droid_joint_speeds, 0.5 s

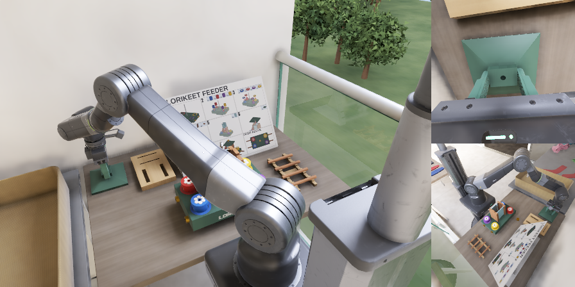R joints -33 68 47 0 65 125, 675 320 40, 1 0 -100, -100 3 -1, 50. Torso joints 470. Base. Camera -294 258 738, 76 -31 -57, -41 -91 -6

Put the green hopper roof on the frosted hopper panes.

[0.02, -0.23, 0.21, 0.00, 0.01, -0.20, 0.64, 0.000, 0.000, 0.000, 0.000]
